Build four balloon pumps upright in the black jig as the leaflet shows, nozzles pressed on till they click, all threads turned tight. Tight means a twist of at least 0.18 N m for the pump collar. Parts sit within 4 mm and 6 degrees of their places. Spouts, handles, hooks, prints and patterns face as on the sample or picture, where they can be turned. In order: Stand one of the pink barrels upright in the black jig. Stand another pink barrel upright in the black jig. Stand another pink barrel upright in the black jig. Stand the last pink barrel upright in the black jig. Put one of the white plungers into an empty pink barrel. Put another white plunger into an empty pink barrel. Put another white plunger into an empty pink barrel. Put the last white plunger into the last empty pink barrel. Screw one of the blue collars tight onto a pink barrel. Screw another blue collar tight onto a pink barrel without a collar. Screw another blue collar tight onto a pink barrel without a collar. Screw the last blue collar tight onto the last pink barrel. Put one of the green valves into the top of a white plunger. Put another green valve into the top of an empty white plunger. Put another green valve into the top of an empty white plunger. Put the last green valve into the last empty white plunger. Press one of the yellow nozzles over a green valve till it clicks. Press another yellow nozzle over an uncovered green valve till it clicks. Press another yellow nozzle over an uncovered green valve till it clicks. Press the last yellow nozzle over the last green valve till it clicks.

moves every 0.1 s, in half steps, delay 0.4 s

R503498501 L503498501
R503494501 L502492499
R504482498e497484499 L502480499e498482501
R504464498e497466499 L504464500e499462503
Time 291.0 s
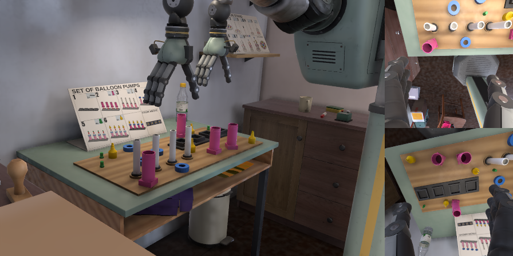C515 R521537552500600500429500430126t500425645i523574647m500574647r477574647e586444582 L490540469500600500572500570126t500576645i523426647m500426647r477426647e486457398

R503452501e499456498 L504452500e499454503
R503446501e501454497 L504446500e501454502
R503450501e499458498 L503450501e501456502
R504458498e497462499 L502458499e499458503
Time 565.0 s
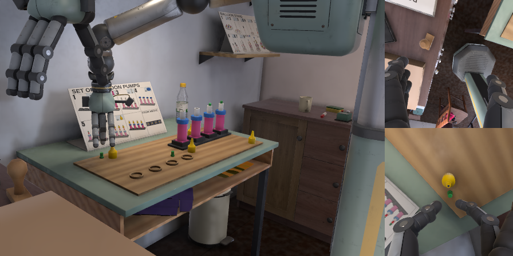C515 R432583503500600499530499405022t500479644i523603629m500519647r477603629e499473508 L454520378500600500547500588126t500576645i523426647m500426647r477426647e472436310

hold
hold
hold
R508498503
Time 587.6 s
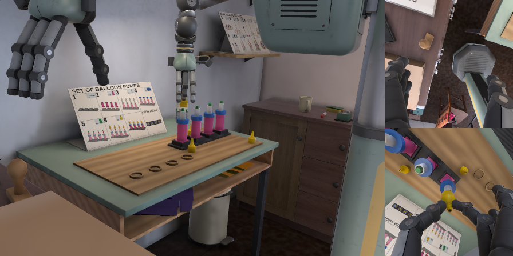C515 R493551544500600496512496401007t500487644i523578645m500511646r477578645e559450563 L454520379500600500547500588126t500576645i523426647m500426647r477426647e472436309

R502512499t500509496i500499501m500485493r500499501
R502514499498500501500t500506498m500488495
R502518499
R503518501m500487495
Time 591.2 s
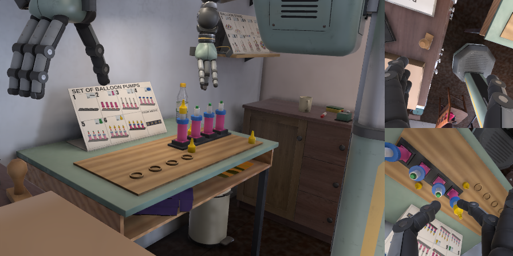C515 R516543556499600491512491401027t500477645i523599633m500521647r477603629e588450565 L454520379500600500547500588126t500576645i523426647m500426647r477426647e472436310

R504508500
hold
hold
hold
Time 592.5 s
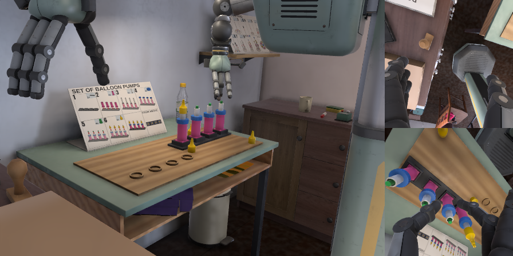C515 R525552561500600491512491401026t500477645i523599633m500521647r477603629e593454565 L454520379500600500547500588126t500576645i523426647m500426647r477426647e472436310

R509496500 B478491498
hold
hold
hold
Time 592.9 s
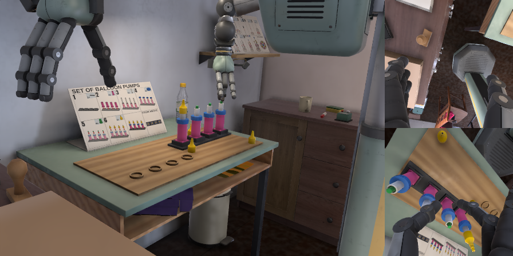C515 R530553561501600491512491401026t500477645i523599633m500521647r477603629e600454564 L459520379501600500547500588126t500576645i523426647m500426647r477426647e478437309

hold
hold
hold
hold
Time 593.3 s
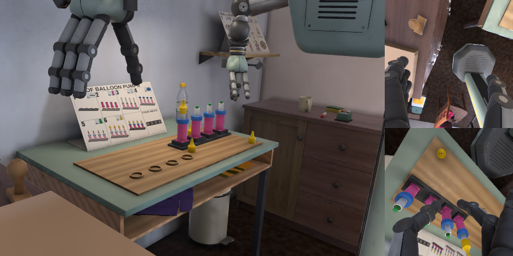C515 R539552561499600491512491401026t500477645i523599633m500521647r477603629e606454564 L467519378499600500547501588126t500576645i523426647m500426647r477426647e483436309

hold
hold
hold
R504484498
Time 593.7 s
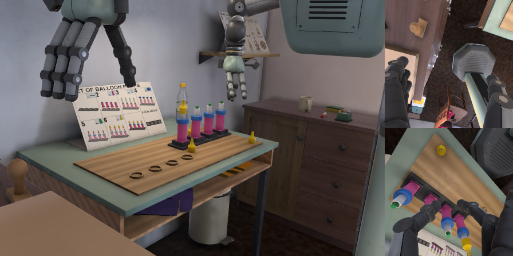C515 R537552561500600491512491401026t500477645i523599633m500521647r477603629e606454564 L466520378500600500547500588126t500576645i523426647m500426647r477426647e483437309

R508472498
R518472500503498501500
R528484502
R539512503504496500500
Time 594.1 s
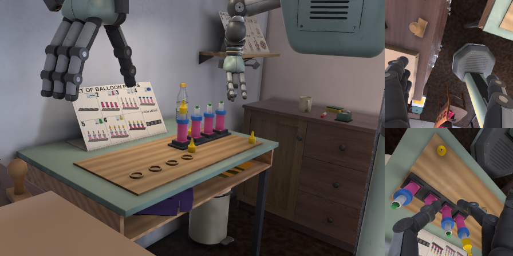C515 R537552561500600491512491401026t500477645i523599633m500521647r477603629e605454564 L465520379500600500547500588126t500576645i523426647m500426647r477426647e483436309

R549542505506496499500
R554562505506496499500
R554572505505496502500
R551574504505496502500
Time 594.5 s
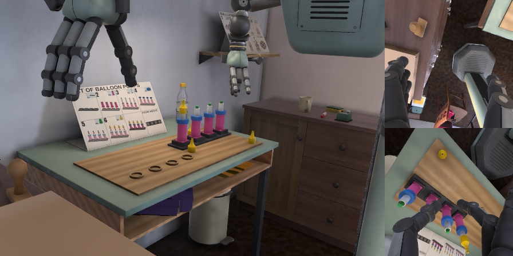C515 R542548561499600493513493401026t500477645i523599633m500521647r477603629e613455562 L466520378500600500547500588126t500576645i523426647m500426647r477426647e483436309

R546572504504496500500
R536566505504496500500
R523554502
R515538499503498501500e497510499
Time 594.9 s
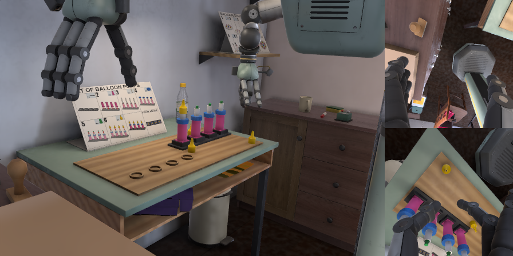C515 R552560563500600497516497401026t500477645i523599633m500521647r477603629e619460561 L466520378500600500547500588126t500576645i523426647m500426647r477426647e483436309

R507524501e497510499
R503512501e496506500
R501502497e496502500
R501498497
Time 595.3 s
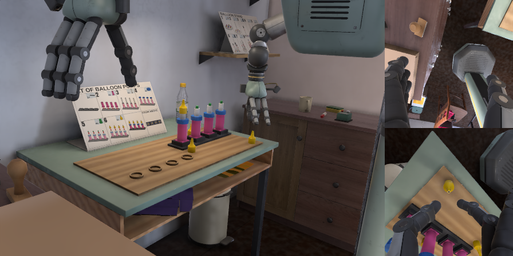C515 R559575564500600499518499402026t500477645i523599633m500521647r477603629e621462560 L466520379500600500547500588126t500576645i523426647m500426647r477426647e483436309

hold
R502500499
R501510497
R503522496t500502500m500498500
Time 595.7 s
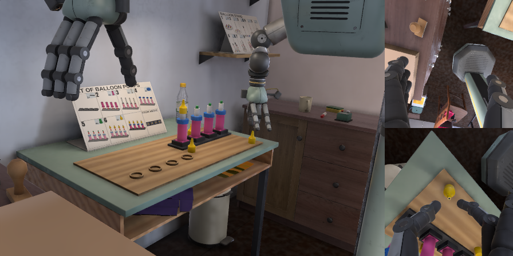C515 R560579564500600500519500402026t500477645i523599633m500521647r477603629e621464560 L466520379500600500547500588126t500576645i523426647m500426647r477426647e483436309

R502532499t500506500m500495500
R502536499m500495500
R502528499t500506500m500495500
R502518499t500506500m500495500
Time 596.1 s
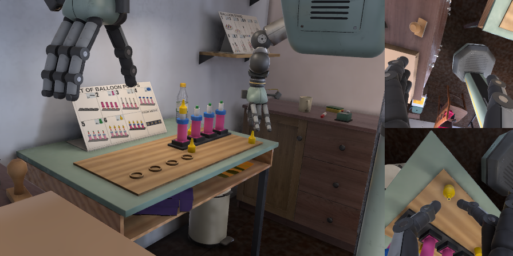C515 R560580564500600500519500402026t500477645i523599633m500521647r477603629e619464560 L466520378500600500547500588126t500576645i523426647m500426647r477426647e483436309

Rt500506500m500495500
Rm500495500
Rt500503498i500503497m500494497r500499501
Rt500505497i500501499m500491496r500497502
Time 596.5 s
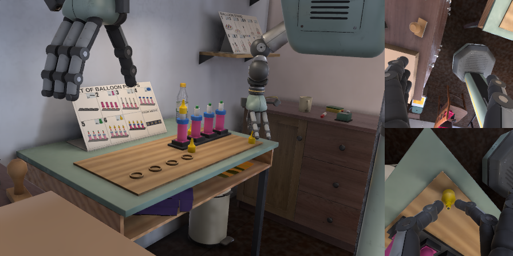C515 R560587564500600500519500402017t500482645i523599633m500517647r477603629e616465561 L466520379500600500547500588126t500576645i523426647m500426647r477426647e483436309

Rt500507497i500500499m500489496r500496503
Ri500500499m500491497r500496503
Ri500501500r500494505
Rm500490496r500495504
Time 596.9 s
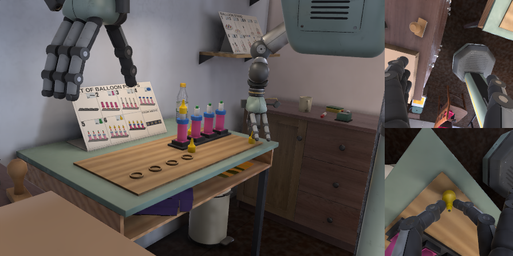C515 R560588564500600500519500402010t500486645i523599633m500514647r477603629e616466561 L466520378500600500547500588126t500576645i523426647m500426647r477426647e483436309

R502498499i500502498r500495504
R500484500i500499500
R496466502i500497502
R488444508500498500500i500496503
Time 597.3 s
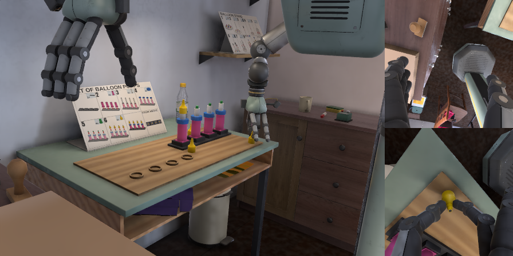C515 R560588564500600500519500402009t500487645i523595636m500513647r477598633e616466561 L466520378500600500547500588126t500576645i523426647m500426647r477426647e483436309

R478426518497496499500
R469420527497494499500
R459420534497494499500
R451420540497492499500
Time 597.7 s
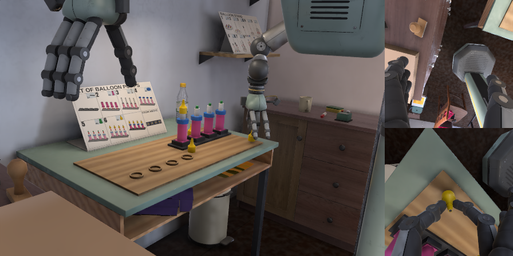C515 R560584564499600500519500402008t500487645i523595635m500513647r477593637e618465561 L466520379500600500547500588126t500576645i523426647m500426647r477426647e483436309

R448424544496492497500
R446428545496492497500
R443430548497490499500
R445444547497490499500
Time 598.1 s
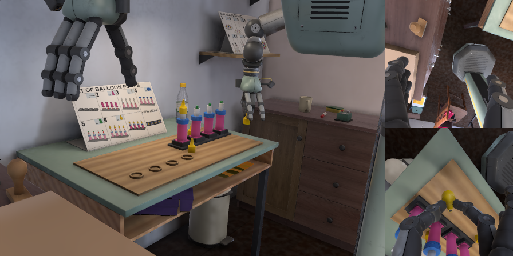C515 R553568570499600499523499403008t500487645i523592637m500513647r477593637e618462561 L466520378500600500547500588126t500576645i523426647m500426647r477426647e483436309

R445458547496490500500e426470508
R458486537497492499500e433470504
R469508529500496500500
R485522514
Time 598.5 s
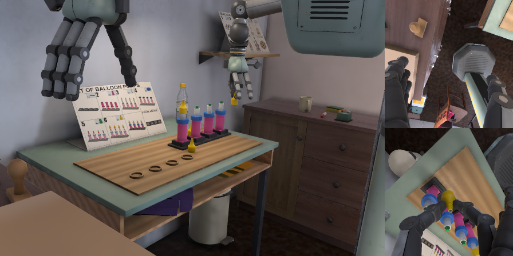C515 R541552580501600496530496405008t500487645i523592637m500513647r477593637e607458563 L466520379500600500547500588126t500576645i523426647m500426647r477426647e483436309

R497520504
R502512499
R502502499
R502498499500498500500
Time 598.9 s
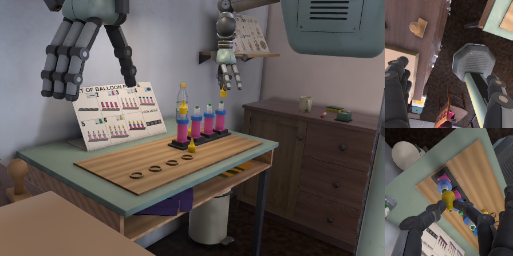C515 R531548588502600493535493407008t500487645i523592637m500513647r477593637e593454565 L466520378500600500547500588126t500576645i523426647m500426647r477426647e483436309

hold
hold
R501506497t500505499
R499514498502500499500i500501499
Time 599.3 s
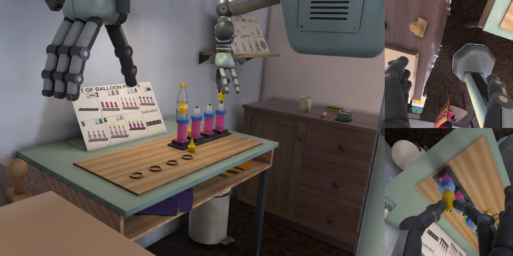C515 R530551589501600493535493407008t500487645i523592637m500513647r477593637e592455565 L466520379500600500547500588126t500576645i523426647m500426647r477426647e483437309

R500516500r500501499
R502516499i500502499
R501516497
R501516497
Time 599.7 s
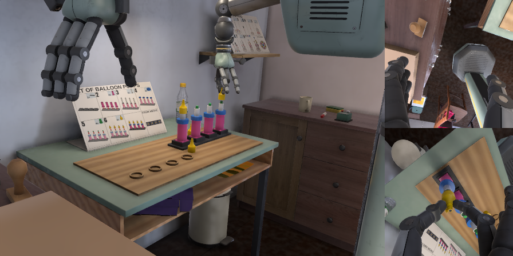C515 R530552589502600493536493407009t500487645i523592637m500513647r477593637e592455565 L466520378500600500547500588126t500576645i523426647m500426647r477426647e483436309

R504518500i500501499
R507524501i500502499
R507528501m500489496
R508530503i500499500m500488496
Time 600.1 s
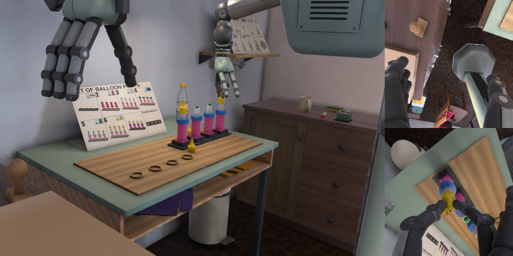C515 R530556589502600494536493407008t500487645i523595636m500513647r477593636e590456565 L466520378500600500547500588126t500576645i523426647m500426647r477426647e483436309

R510530502t500505499i500499500m500489497
R512534501499500498500t500504499
Rr500501499
hold
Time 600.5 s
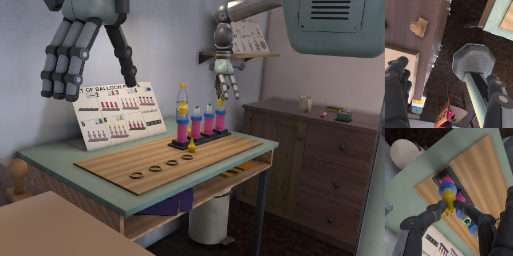C515 R530558589502600494536494407009t500488644i523596635m500515647r477594636e590457565 L466520378500600500547500588126t500576645i523426647m500426647r477426647e483436309

R512530501
hold
hold
hold
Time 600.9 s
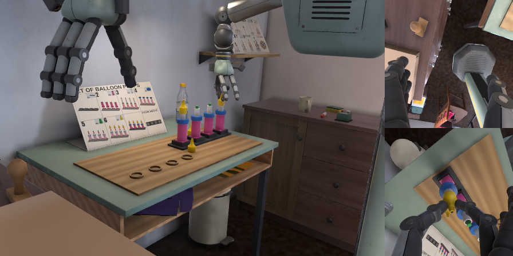C515 R530558589501600494535494407010t500489643i523595635m500517647r477594636e589458565 L466520378500600500547500588126t500576645i523426647m500426647r477426647e483436309

hold
hold
hold
hold
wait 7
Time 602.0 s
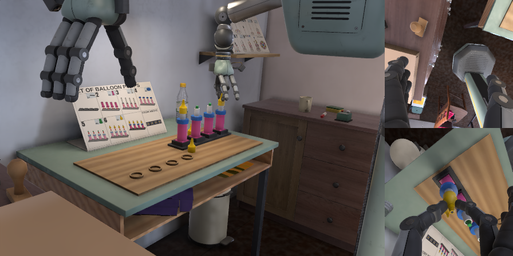C515 R530558589501600493535493407010t500490643i523595635m500517647r477595635e589458565 L466520378500600500547500588126t500576645i523426647m500426647r477426647e483436309

hold
hold
hold
hold
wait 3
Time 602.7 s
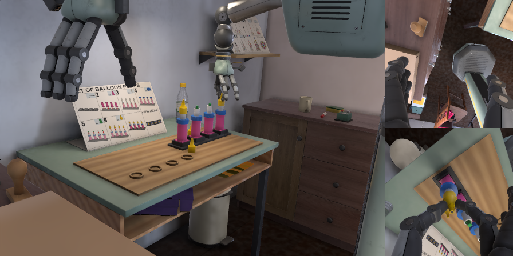C515 R530558589501600493535493407010t500490643i523595635m500517647r477595635e589458565 L466520378500600500547500588126t500576645i523426647m500426647r477426647e483436309

hold
hold
hold
hold
R508520498
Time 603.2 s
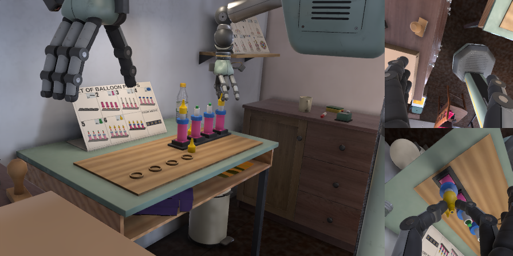C515 R530558589501600493535493407010t500490643i523595635m500517647r477595635e589458565 L466520378500600500547500588126t500576645i523426647m500426647r477426647e483436309

R505510497m500490498
R503504496t500501500m500497499
R503500496t500500499m500501500
R503498496
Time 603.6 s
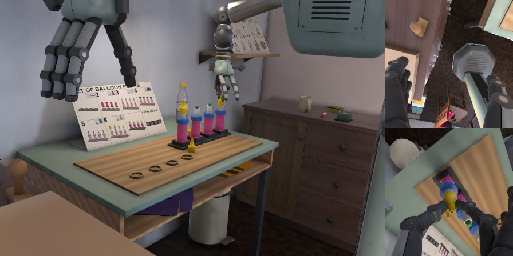C515 R530558589501600493535493407010t500490643i523595635m500517647r477595635e589458565 L466520378500600500547500588126t500576645i523426647m500426647r477426647e483436309

Rt500499500m500501500
Rt500498500m500502500
R501498497t500496500m500504500
R501486497t500490501i500503498m500507500r500503498
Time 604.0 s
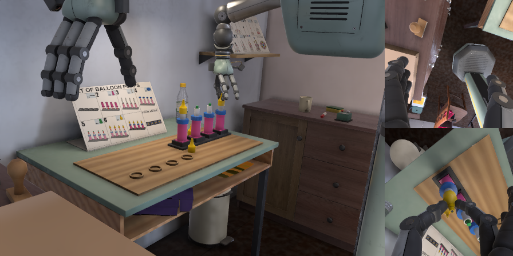C515 R530558589502600493536493407011t500489643i523595635m500518647r477595635e590458565 L466520379500600500547500588126t500576645i523426647m500426647r477426647e483436309

R499470498500496500500t500489501i500505496m500504500r500505496
R494452496500482500500t500492501i500506496m500501499r500506495
R485440492498466501500i500505496m500498500r500505496
R476446487498446501500m500498500e474470497
R469462486499430503500i500501499r500502498e464470495
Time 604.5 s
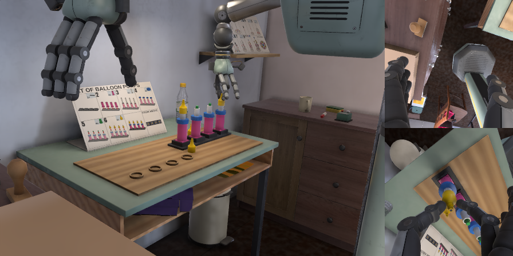C515 R530556589502600493536493407019t500485644i523595635m500521647r477595635e590457565 L466520379500600500547500588126t500576645i523426647m500426647r477426647e483436309

R467478487499424503500i500503497
R467488487499424503500
R467496487499422503500
R467504487499422503500
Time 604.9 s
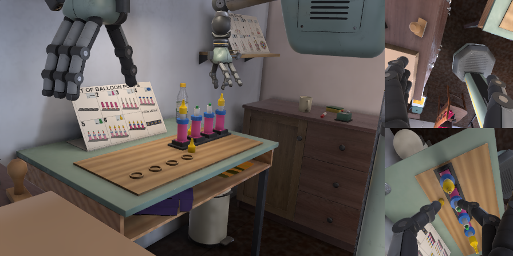C515 R526544587504600494564493423027t500477644i523600632m500522647r477602630e587450564 L466520378500600500547500588126t500576645i523426647m500426647r477426647e483436309

R467508487500424504500
R466508486502424504500
R466510486502424504500
R467514487501424506500
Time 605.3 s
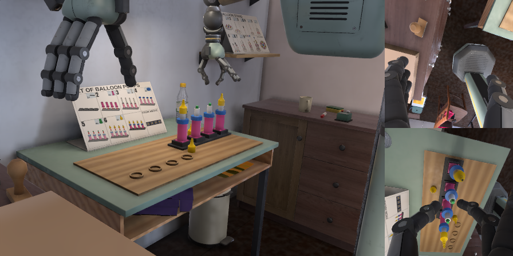C515 R519542585505600495594494465026t500477644i523600631m500521647r477602629e581448563 L466520378500600500547500588126t500576645i523426647m500426647r477426647e483437309

R467522487501422506500e470496493
R470532488500426504500e470504493
R472550489500432504500e471530496
R478568491502446504500e471540496
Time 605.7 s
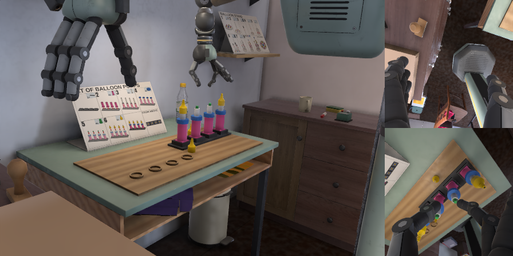C515 R511545582504600498597496523026t500477644i523600631m500521647r477602629e574447562 L466520378500600500547500588126t500576645i523426647m500426647r477426647e483437309

R488584495502466504500
R498590496
R504580498501498502500
R504564498
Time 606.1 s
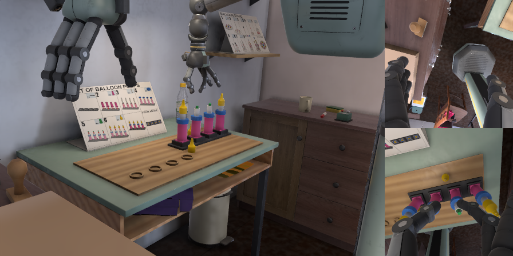C515 R504552580501600500571499571026t500477644i523600631m500521647r477602629e568450561 L466520378500600500547500588126t500576645i523426647m500426647r477426647e483436309

R502544499
R502528499
R502514499
R502502499
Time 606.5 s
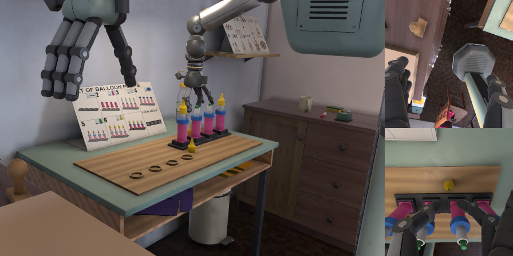C515 R502571579500600500559500581026t500477644i523600631m500521647r477602629e563459560 L466520378500600500547500588126t500576645i523426647m500426647r477426647e483436309

hold
hold
hold
hold
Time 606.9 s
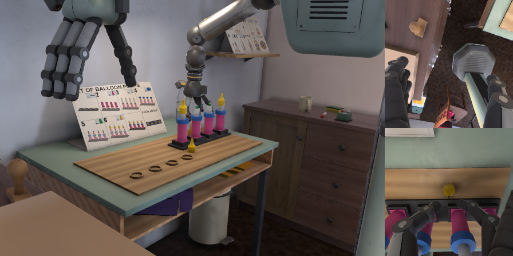C515 R502579579500600500559500581026t500477644i523600631m500521647r477602629e561464559 L466520378500600500547500588126t500576645i523426647m500426647r477426647e483436309

hold
R504498500
hold
R502498499
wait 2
R498510501498500501500
R495522503t500501501i500502498m500498500
R496534502t500504501m500494500
R500540500500500500500
